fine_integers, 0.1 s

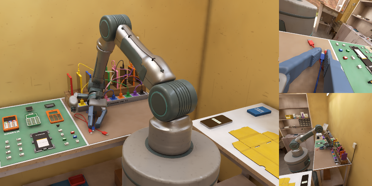R 294 289 19, -92 5 -40, 1 99 10, 13. Base. Camera -764 212 622, 91 -11 -39, -11 -99 3
29389,28938,1871,547,-19806,-1068,1329,0,0,0

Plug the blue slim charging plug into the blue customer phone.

29157,28986,1645,561,-19782,-1153,929,-19,9,2
